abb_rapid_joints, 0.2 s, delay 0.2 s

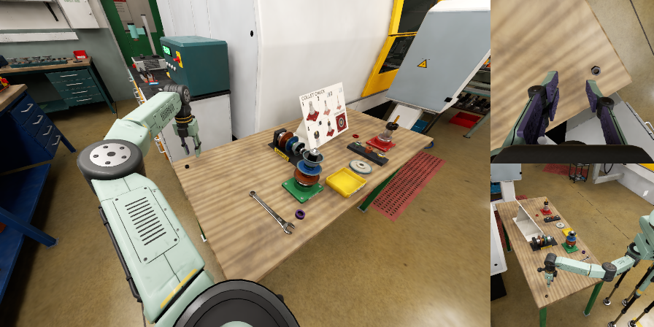R joints -44 106 98 59 72 92 -2, 857 157 110, -1 0 -100, 20 98 -1, 39. Torso joints 618. Base. Head -7 41. Camera 239 -10 555, 75 -9 -66, -12 -99 0
MoveAbsJ [-43.5,106.4,98.0,58.6,71.6,92.2,-2.4], vmax, fine, tool0;
g_MoveTo 39.4;
Set_torso [617.7];
Set_base [0.0,0.0,0.0];
Set_head [-6.7,41.2];

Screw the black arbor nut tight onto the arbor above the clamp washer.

MoveAbsJ [-41.4,101.2,101.9,48.3,73.8,88.8,-10.6], vmax, fine, tool0;
Set_base [0.0,-0.2,0.0];
